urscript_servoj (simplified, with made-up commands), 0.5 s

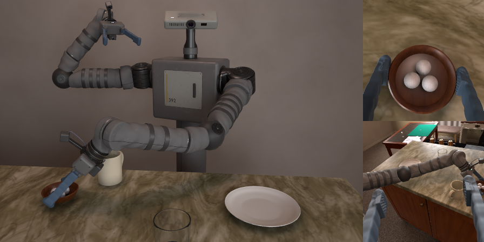R joints 80 58 11 139 -95 113 1, 252 -197 1385, 55 75 -36, 82 -58 3, 124. L joints 67 1 -49 55 -134 79 -53, 720 -119 976, 26 -64 -72, -93 -38 0, 104. Camera 1298 544 1428, -87 -40 -29, -42 91 0
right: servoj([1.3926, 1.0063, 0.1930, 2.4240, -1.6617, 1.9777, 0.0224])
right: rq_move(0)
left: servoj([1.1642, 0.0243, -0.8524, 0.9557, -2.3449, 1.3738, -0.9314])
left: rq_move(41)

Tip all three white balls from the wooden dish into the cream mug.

right: servoj([1.3915, 1.0065, 0.1941, 2.4239, -1.6616, 1.9780, 0.0217])
left: servoj([1.2961, 0.0406, -0.8996, 0.9704, -2.3114, 1.5515, -0.9042])
left: rq_move(61)
